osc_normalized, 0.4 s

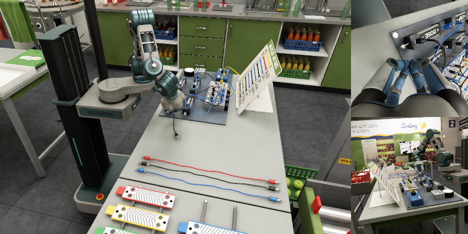R 406 -67 912, 5 53 -84, 93 28 23, 0, tips 0 -10 158, 10 0 160, 0 9 160, -11 0 160. Base. Camera 571 -1043 1584, -14 80 -59, 99 17 -1

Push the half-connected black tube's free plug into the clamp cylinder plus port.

[0.002, -0.004, -0.002, 0.000, 0.000, 0.000, 1.00, 0.000, 0.000, 0.000, 0.000, 0.000, 0.000, 0.000, 0.000, 0.000, 0.000, 0.000, 0.000, 0.000, 0.000, 0.001]
